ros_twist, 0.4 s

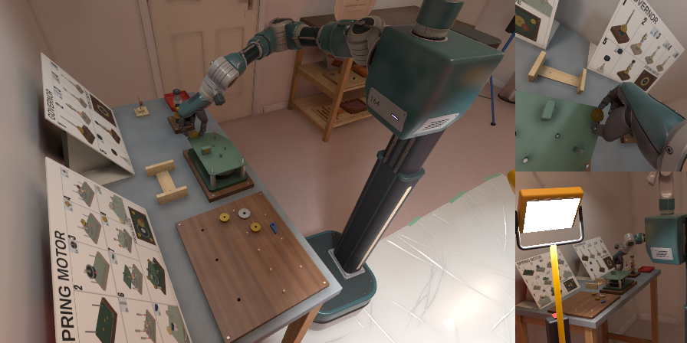R 542 -302 97, -1 1 -100, 98 -21 -1, 18, tips 15 24 124, 15 69 125, 7 45 69, -10 42 62, -21 40 56. Base. Camera 658 471 671, -30 -65 -70, -93 36 7

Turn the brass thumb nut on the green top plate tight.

twist: {linear: {x: 0.000, y: 0.000, z: 0.000}, angular: {x: 0.00, y: 0.00, z: 0.00}}
gripper: {position: 0.007}
thumb: {thumb_x: -0.037, thumb_y: 0.023, thumb_z: 0.000}
index: {index_x: 0.036, index_y: -0.020, index_z: 0.000}
middle: {middle_x: 0.000, middle_y: 0.000, middle_z: 0.000}
ring: {ring_x: 0.000, ring_y: 0.000, ring_z: 0.000}
little: {little_x: 0.000, little_y: 0.000, little_z: 0.000}
cmd_vel: {linear: {x: 0.000, y: 0.000}, angular: {z: 0.000}}
